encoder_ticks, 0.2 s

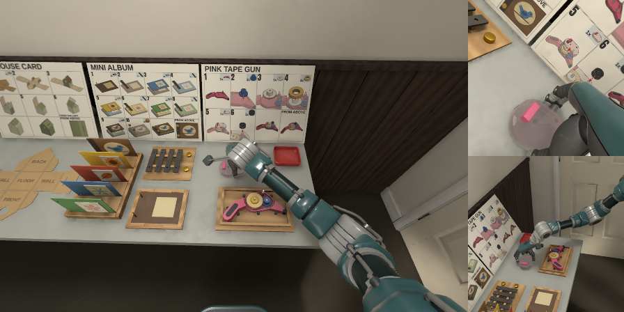R joints 35 17 -51 83 14 -65 39, 596 3 22, 0 0 -100, 98 18 0, 62, tips 15 8 125, 24 85 125, 7 85 125, -10 42 56, -22 42 51. Torso joints 751. Base. Head 0 52. Camera 129 -2 685, 61 0 -79, 0 -100 0
2447,2238,1466,2994,2209,1310,2495,62,15,8,125,24,85,125,7,85,125,-10,42,56,-22,42,51,751,0,0,2048,2048,2639

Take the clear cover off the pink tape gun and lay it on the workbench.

2446,2236,1465,2991,2207,1313,2495,48,17,37,120,23,70,124,6,70,122,-11,43,56,-21,42,52,751,0,0,2048,2048,2639
